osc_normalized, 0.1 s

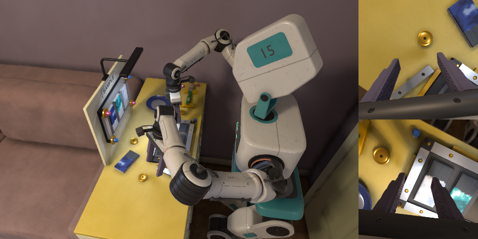R 427 -161 70, -8 -2 -100, -31 95 0, 53. L 458 158 76, 17 18 -97, 70 -71 -1, 75. Base. Camera 241 694 884, 15 -71 -69, -98 -20 0

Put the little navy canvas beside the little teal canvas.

[-0.001, -0.140, -0.002, 0.016, -0.028, 0.081, 0.17, 0.116, -0.081, -0.004, 0.001, 0.003, 0.129, -0.17, 0.000, 0.000, 0.000]
